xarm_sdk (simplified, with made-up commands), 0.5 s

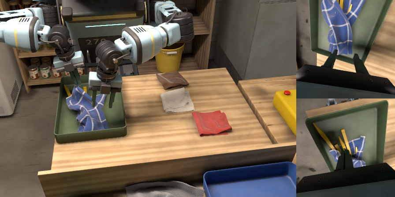R 363 -134 97, 1 18 -98, 0 98 18, 2. L 547 -35 116, -1 -21 -98, 0 98 -21, 50. Base. Camera 1440 21 832, -78 10 -62, 14 99 -1
right.set_servo_cartesian([363.3, -134.0, 97.3, 169.8, 0.6, -179.8])
right.set_gripper_position(13)
left.set_servo_cartesian([547.4, -35.3, 116.2, -168.0, -0.8, 179.9])
left.set_gripper_position(388)
base.move(0.0, 0.0, 0.0)

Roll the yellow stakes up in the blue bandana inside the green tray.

right.set_servo_cartesian([384.0, -179.6, 114.3, 162.0, 0.2, -179.9])
right.set_gripper_position(8)
left.set_servo_cartesian([547.4, -35.5, 116.2, -168.0, -0.8, 179.9])
base.move(0.0, -0.2, 0.0)
